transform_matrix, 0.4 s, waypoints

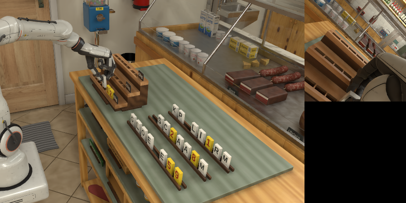R 534 257 112, 19 -11 -98, 98 3 19, 7, tips 21 51 176, 34 79 178, 9 79 177, -14 60 80, -31 60 73. Base. Camera 86 -1033 784, 42 75 -51, 89 -45 6
matrix: -0.009 0.982 0.188 0.534 0.993 0.031 -0.114 0.257 -0.118 0.186 -0.975 0.112; gripper: 0.007; thumb: 0.021 0.051 0.176; index: 0.034 0.079 0.178; middle: 0.009 0.079 0.177; ring: -0.014 0.060 0.080; little: -0.031 0.060 0.073
base: 0.000 0.000 0.000

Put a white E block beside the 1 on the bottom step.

matrix: -0.009 0.982 0.188 0.535 0.993 0.031 -0.114 0.254 -0.118 0.186 -0.976 0.110; gripper: 0.000; thumb: 0.023 0.070 0.170; index: 0.032 0.071 0.175; middle: 0.009 0.073 0.174; ring: -0.015 0.060 0.079; little: -0.030 0.059 0.073
base: 0.000 0.000 0.001
